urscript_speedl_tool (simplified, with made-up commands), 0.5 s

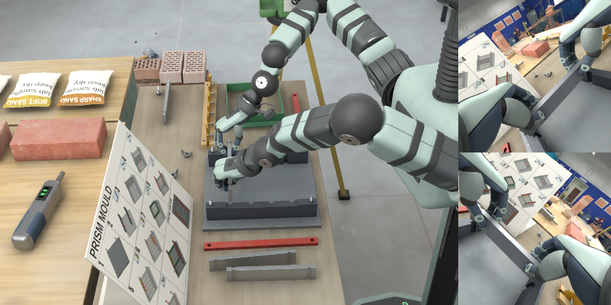R -47 973 1218, -2 97 -26, -99 -6 -12, 4, tips 13 30 104, 18 48 104, 3 46 105, -10 45 102. L -46 973 1102, 0 95 32, 98 6 -19, 4, tips 14 -30 104, 18 -47 105, 4 -46 105, -10 -43 102. Base. Camera 1065, -3 63 78, 100 5 0

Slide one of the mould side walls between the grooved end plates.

right: speedl(in_tool([-0.002, -0.003, 0.011, 0.00, 0.00, 0.01]), a=5)
right: rq_move(255)
right: set_thumb([0.000, 0.000, 0.000])
right: set_index([0.000, 0.000, 0.000])
right: set_middle([0.000, 0.000, 0.000])
right: set_ring([0.000, 0.000, 0.000])
left: speedl(in_tool([-0.002, 0.000, 0.012, 0.00, 0.00, 0.02]), a=5)
left: rq_move(255)
left: set_thumb([0.000, 0.000, 0.000])
left: set_index([0.000, 0.000, 0.000])
left: set_middle([0.000, 0.000, 0.000])
left: set_ring([0.000, 0.000, 0.000])
set_base([0.000, 0.000, 0.000])
